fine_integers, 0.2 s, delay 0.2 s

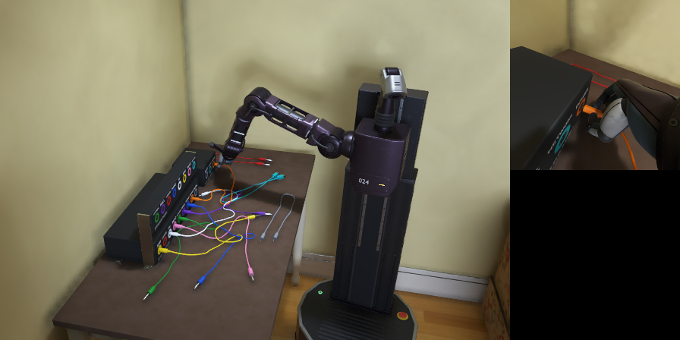R -60 -688 33, 8 -45 -89, -98 -18 -1, 1, tips 14 29 90, 15 47 92, 5 38 53, -9 36 47, -18 35 43. Base. Camera 1624 171 1054, -81 -33 -48, -38 92 1
-6028,-68807,3275,21390,-17945,5249,67,1430,2907,8979,1542,4714,9168,543,3754,5265,-851,3590,4714,-1842,3543,4277,0,0,0

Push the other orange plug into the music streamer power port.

-5677,-69317,3303,20866,-18505,5112,0,1920,5377,7183,2142,2314,7068,544,3757,5259,-896,3536,4693,-1812,3545,4265,1,4,1
